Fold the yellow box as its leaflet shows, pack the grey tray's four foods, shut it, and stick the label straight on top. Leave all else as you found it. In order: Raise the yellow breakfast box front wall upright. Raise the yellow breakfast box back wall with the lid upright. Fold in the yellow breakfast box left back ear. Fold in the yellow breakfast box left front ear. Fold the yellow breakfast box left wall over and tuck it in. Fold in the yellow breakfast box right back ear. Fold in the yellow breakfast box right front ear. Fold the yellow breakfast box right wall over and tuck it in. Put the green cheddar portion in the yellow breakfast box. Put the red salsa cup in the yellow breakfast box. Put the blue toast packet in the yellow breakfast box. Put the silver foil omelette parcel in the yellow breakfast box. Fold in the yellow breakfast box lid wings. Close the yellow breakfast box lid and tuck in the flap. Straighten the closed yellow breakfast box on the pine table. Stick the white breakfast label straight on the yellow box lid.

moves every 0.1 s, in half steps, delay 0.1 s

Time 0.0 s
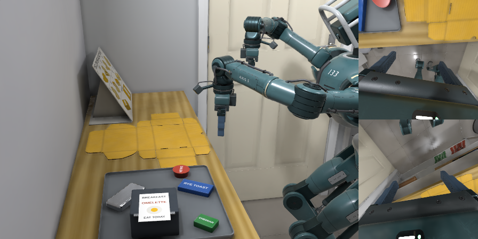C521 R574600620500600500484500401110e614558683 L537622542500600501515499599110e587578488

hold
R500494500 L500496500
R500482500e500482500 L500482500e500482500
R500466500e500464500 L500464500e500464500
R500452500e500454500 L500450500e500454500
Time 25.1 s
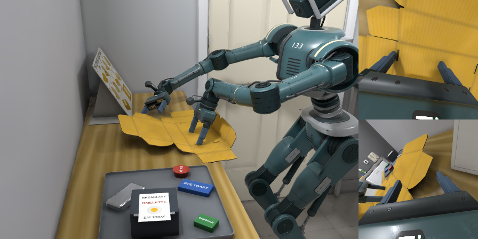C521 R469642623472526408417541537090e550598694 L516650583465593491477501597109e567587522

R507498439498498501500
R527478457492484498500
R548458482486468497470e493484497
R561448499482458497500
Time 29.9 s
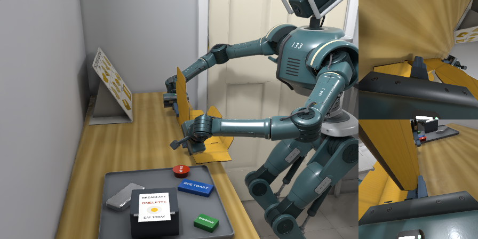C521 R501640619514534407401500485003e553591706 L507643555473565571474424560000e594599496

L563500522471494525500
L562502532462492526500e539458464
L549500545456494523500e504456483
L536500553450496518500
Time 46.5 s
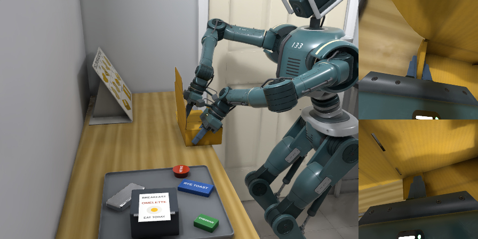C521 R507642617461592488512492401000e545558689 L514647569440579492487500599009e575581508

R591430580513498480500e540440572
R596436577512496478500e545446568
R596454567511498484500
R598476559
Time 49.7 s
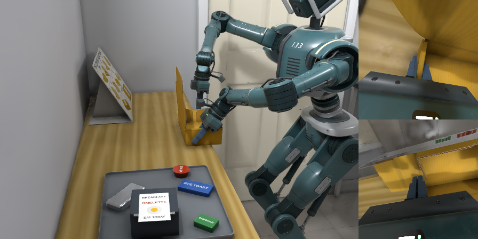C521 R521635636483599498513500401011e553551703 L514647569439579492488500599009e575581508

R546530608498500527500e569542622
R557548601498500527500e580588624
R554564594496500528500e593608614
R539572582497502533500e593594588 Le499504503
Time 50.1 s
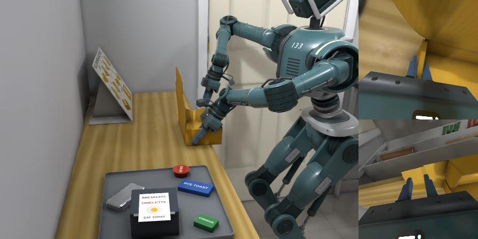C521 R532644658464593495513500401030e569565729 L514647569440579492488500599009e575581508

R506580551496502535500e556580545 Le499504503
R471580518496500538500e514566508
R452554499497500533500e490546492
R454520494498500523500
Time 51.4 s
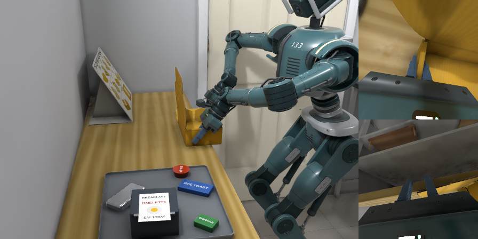C521 R526655665439579492513500401041e577578735 L514647569440579492487500599009e574581508

R505420485
R504422465
R501430450
R498436440e442472461 Le498504501
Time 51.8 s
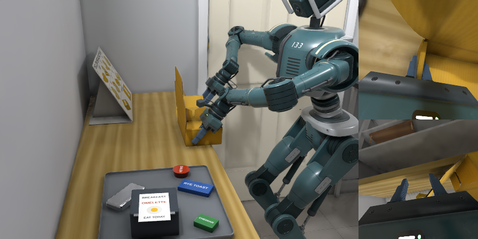C521 R527639659439579492513500401055e576573734 L514647569440579492486500599009e574581508

R493444433e436468451
R489450429
R483458424
R474470429
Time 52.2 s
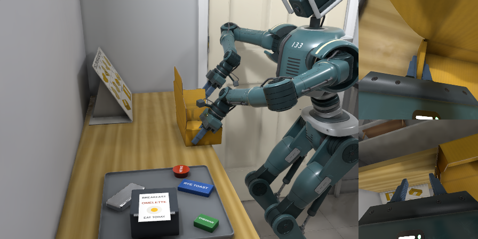C521 R525628645439579492513500401055e562567723 L513647568440579491484499599009e574580508

R462482439
R451494448
R445502447
R446514444
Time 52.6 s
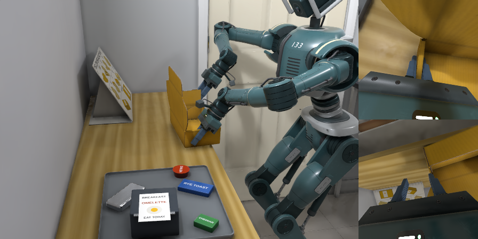C521 R517626636439579494512502401052e555566712 L513648565441580486479501598011e574580508

R451530441
R461546456
R473554472 L503508505500508504495
R478558483503502501487
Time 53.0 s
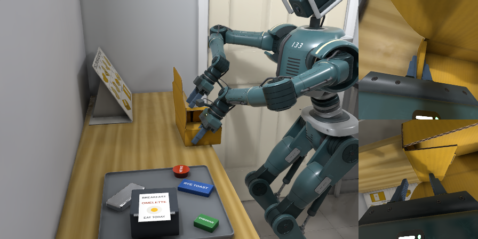C521 R510634626439579492513500401055e549570703 L513647569440580490485500599009e574580509

R478556491511502503500
R479552497513500501488
R482548504509500499500e492514479
R487536506
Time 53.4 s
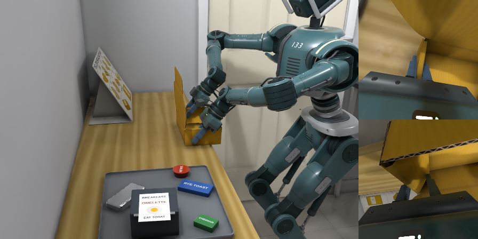C521 R506644625438579497513506401039e546575697 L513647569440579491486500599009e574580508

R493520504
hold
hold
hold
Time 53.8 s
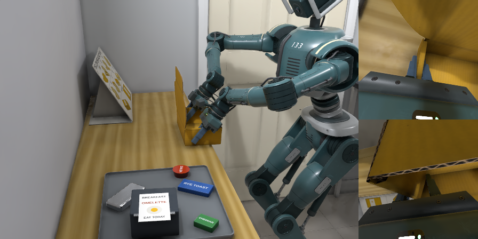C521 R505646625438579497513507401039e546575697 L513647569439579492487500599009e574580508

R496500505501500502473
R495500510
R494500513
R492500517
hold
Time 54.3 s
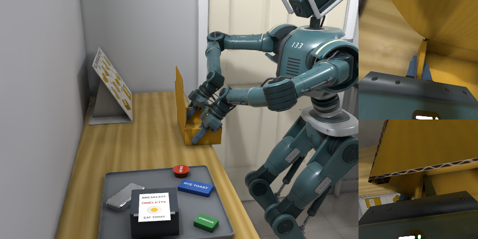C521 R505646626438578495514505401019e547575699 L513647569439579492487500599009e574580508

hold
hold
R496502505504500500493
R496502505503500501493
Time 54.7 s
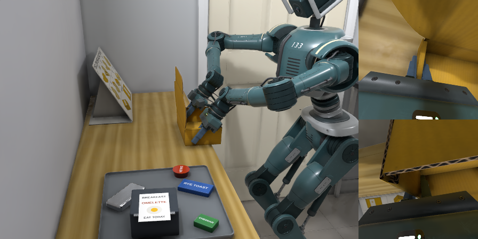C521 R504646627438578496513506401012e547575699 L513647569440579492487500599009e574580508

R496502505503502501495
R496504505506502501495
R496504505507502500495
R496510505
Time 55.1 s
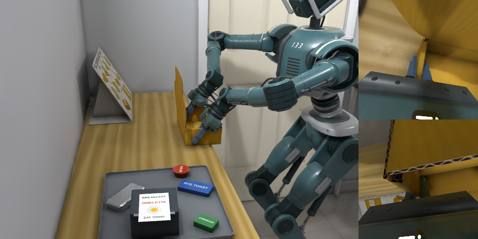C521 R504646627439579494514504401009e548575700 L513647569440579492486500599009e574580508

R496514505508502502510
R496518505
R497518502
R498520501
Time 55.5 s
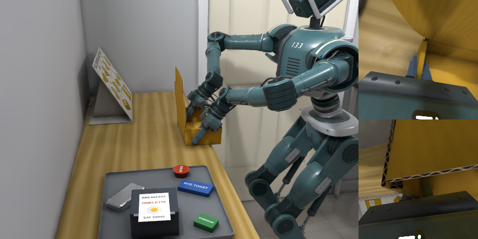C521 R504648628438578496514506401019e547576699 L513647569440579492487500599009e574580508

R498522501
R498522501502502499491
hold
hold
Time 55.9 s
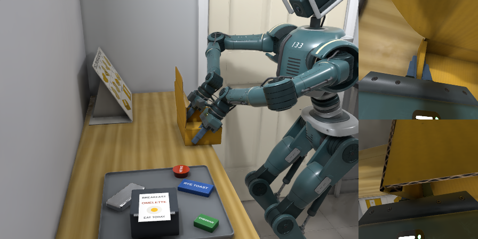C521 R504648628439580497513506401014e547576699 L513647569440579492487500599009e574580508

R495520503503502505500
hold
hold
R498512501499502503519
R500504500495502503500
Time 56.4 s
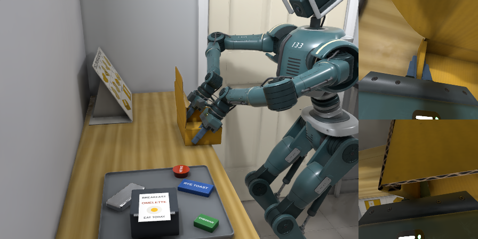C521 R504648627440580496514505401012e547576699 L513647569440579492486500599009e574580508

R501494497493502504500
R505484497492500503500
R527454502 L502510499
R552424508
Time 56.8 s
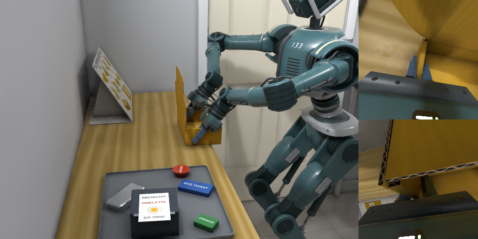C521 R505646627440579492513500401030e549575703 L513647569439579492487500599009e574580508

R563410510
R557414509496500500470 L499510494
R520446502471504492500 L482508476501506502500
R479476492445506485500 L461508453498512501500
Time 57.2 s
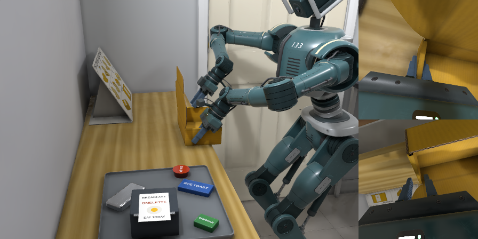C521 R517628629439579489513496401026e553568710 L513647569440579493488500599009e575580507

R455490488432506482500e551528570 L449506442499516503500
R452488488427504482500e551526562 L449504442499516503500
R453484489427504482500 L450502439499518503500
R451482490427504482500 L448500440499518503500
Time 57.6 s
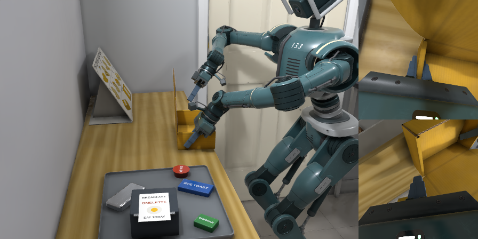C521 R509625627449573454505449414000e563574723 L504647558440580499498500600009e580577502

R447486491433504483500 L448498440499516503500
R438488492444504486500 L454498449499514503500
R414492488464504492500 L470498467499510503500
R399498478 L489498486
